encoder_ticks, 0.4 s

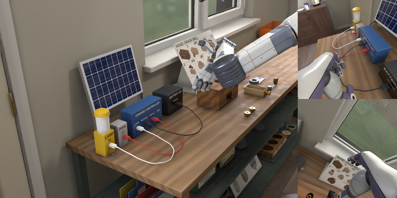R joints 121 7 -96 77 -94 82 -109, 593 61 511, 0 0 -100, 100 0 0, 96, tips 15 -12 123, 21 106 124, 4 106 125, -13 107 122, -28 104 102. L joints 45 52 -65 118 29 -115 162, 486 321 160, 41 1 -91, 20 -98 8, 29, tips 16 -16 107, 16 -77 108, 7 -43 75, -10 -40 66, -21 -39 59. Torso joints 794. Base. Camera -375 1526 751, 64 -66 -39, -73 -68 -4
3424,2128,957,2926,973,2983,805,96,15,-12,123,21,106,124,4,106,125,-13,107,122,-28,104,102,2561,2636,1308,3386,2375,738,3892,29,16,-16,107,16,-77,108,7,-43,75,-10,-40,66,-21,-39,59,794,0,0,2048

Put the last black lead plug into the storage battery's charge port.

done
